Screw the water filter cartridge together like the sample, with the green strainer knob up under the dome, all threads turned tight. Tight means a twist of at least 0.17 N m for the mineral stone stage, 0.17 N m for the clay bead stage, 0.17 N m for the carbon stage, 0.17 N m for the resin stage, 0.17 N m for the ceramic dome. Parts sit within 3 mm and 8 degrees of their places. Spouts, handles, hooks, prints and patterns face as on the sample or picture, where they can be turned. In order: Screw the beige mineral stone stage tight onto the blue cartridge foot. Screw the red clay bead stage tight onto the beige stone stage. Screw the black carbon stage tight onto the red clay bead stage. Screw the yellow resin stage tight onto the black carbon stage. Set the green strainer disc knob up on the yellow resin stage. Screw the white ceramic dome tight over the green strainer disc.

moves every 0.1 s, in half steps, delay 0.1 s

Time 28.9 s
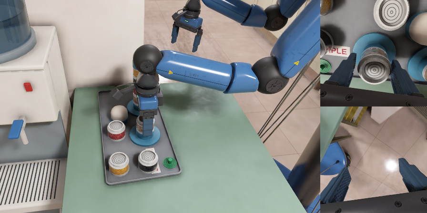C539 R532631513491600498418494557094e614591503 L496644401500600500483500599066e576591399

L500500500500424500500
L500500500500410500500
L500498500500402500500
L500498500500400500500
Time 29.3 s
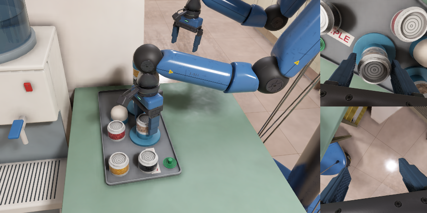C539 R532631513491600498418494557094e615591503 L496644401500600500435500576066e576591399

L500498500500402500500
L500500500500402500500
L500500500500410500500
L500500500500426500460
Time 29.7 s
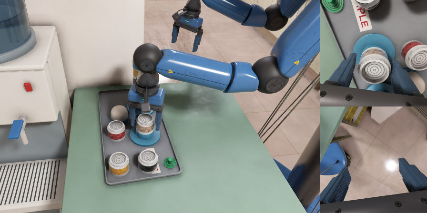C539 R532631513491600498418494557094e615591503 L496644401500600500400500501066e576591399

L500498500500454500460
L500498500500482500460
L500500500500498500460
L503500501500500500490
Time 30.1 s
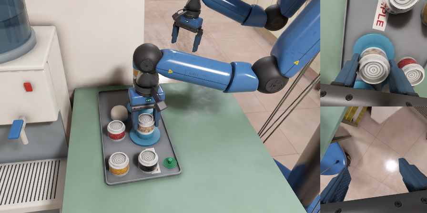C539 R532631513491600498418494557094e615591503 L496643401500600500404500473054e576591399

L503500501500500500490
L500500500500502500490
L500506500500514500500
L500514500500530500500
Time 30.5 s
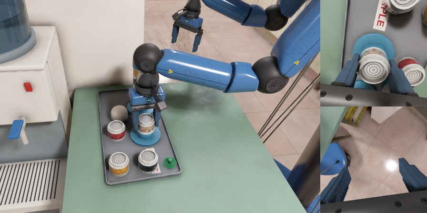C539 R532631513491600498418494557094e615591503 L496643401500600500404500473054e576591399

L500520500500540500500
L500522500500542500500
L500524500500538500500
L500524500500530500500
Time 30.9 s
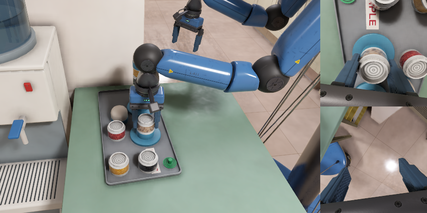C539 R533631513491600498418494557094e615591503 L496644401500600500400500499054e575591399

L500524500500520500500
hold
hold
L502526499500548500500
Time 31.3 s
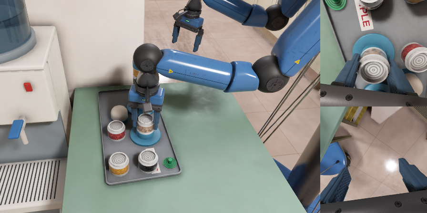C539 R533631513491600498418494557094e615591503 L496644401500600500401500514054e575591399

L500528500500586500500
L502530499500562500500
L502530499500524500500
L502530499
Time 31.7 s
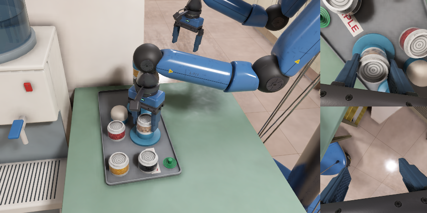C539 R533631513491600498418494557094e615591503 L496644402500600500413500550054e575591399

hold
L502526499
L502516499
L502504499500506500517
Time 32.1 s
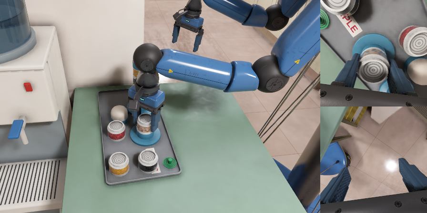C539 R533631513491600498418494557094e615591503 L496644402500600500415500552054e575591399

L502502499500504500500
hold
hold
hold
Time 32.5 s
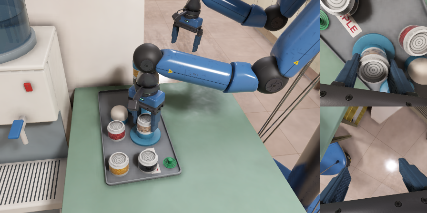C539 R532631513491600498418494557094e614591503 L496644402500600500415500553054e576591399

hold
hold
hold
L500496500500494500500
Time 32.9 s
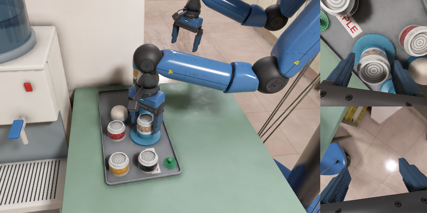C539 R532631513491600498418494557094e615591503 L496644401500600500415500553071e576591399

L500486500500464500500
L500472500500430500500
L497448499500408500500
L489432498500396500500
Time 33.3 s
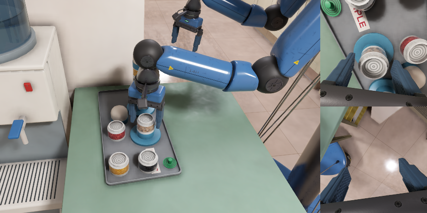C539 R532631513491600498418494557094e615591503 L496637401500600500400500509071e575591399

L462448496500394500500
L433476496500400500500
L421506496500434500500
L424526497500470500500
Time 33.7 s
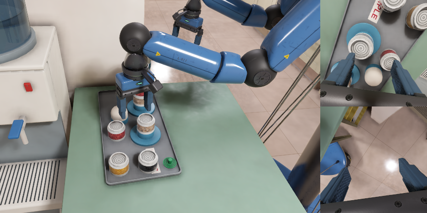C539 R533631513491600498418494557094e615591503 L486630401500600500415500447071e566587399

L443536497
L463536498
L480530499
L493520500
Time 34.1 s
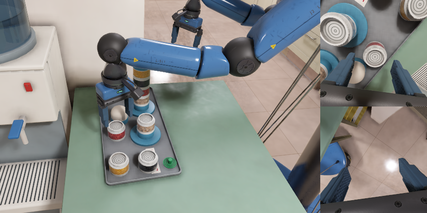C539 R532631513491600498418494557094e615591503 L474638400501600500420500440071e555579399

L500510500
hold
hold
hold
L498516501
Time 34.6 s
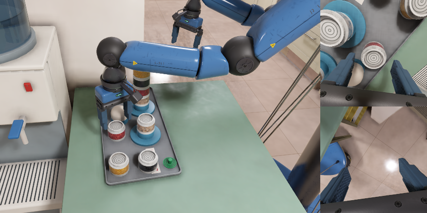C539 R532631513491600498418494557094e615591503 L474640400500600500419500441071e554578399

L497532502
L499540503
L500542500
L500532500
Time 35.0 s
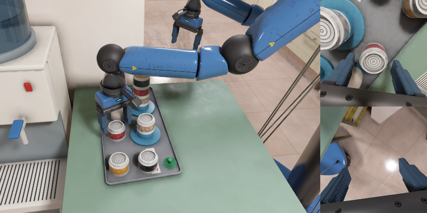C539 R532631513491600498418494557094e615591503 L474646400500600500419500441071e553577399

L500520500
L500510500
hold
hold
